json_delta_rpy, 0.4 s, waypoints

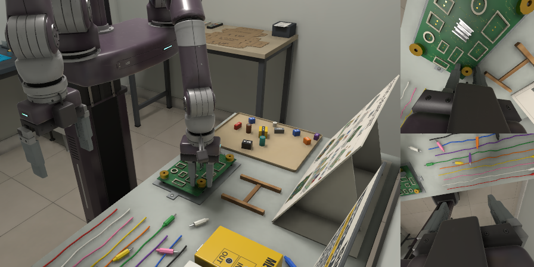R 299 -428 243, 0 1 -100, 0 -100 -1, 94. L 405 -131 41, 0 0 -100, 89 45 0, 33. Base. Camera 833 -740 606, -50 71 -50, 82 57 -2

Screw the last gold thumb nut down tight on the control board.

{"right": {"position": {"x": 0.1, "y": 0.6, "z": 0.2}, "rotation": {"roll": -0.4, "pitch": -0.1, "yaw": 0.0}}, "left": {"position": {"x": -0.4, "y": -0.3, "z": -0.5}, "rotation": {"roll": 0.1, "pitch": -0.1, "yaw": -7.0}, "grip": 0.20}, "base": {"forward": 0.5, "left": -0.2, "turn_left": 0.0}}
